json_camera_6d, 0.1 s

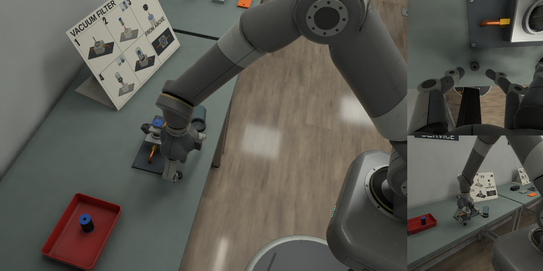R -73 91 1051, -5 62 78, 35 -72 60, 47, tips 0 -36 176, 30 125 157, 0 34 178, -30 124 157. Camera 936, 5 -62 -78
{"arm": {"position": [-0.073, 0.091, 1.051], "rotation": [-0.936, -0.301, 0.181, 0.348, -0.723, 0.598], "gripper": 0.047, "thumb": [0.000, -0.036, 0.176], "index": [0.030, 0.125, 0.157], "middle": [0.000, 0.034, 0.178], "ring": [-0.030, 0.124, 0.157]}}

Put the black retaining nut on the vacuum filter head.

{"arm": {"position": [-0.074, 0.098, 1.060], "rotation": [-0.936, -0.301, 0.181, 0.348, -0.722, 0.598], "gripper": 0.037, "thumb": [0.000, -0.031, 0.176], "index": [0.030, 0.125, 0.157], "middle": [0.000, 0.029, 0.178], "ring": [-0.030, 0.125, 0.157]}}
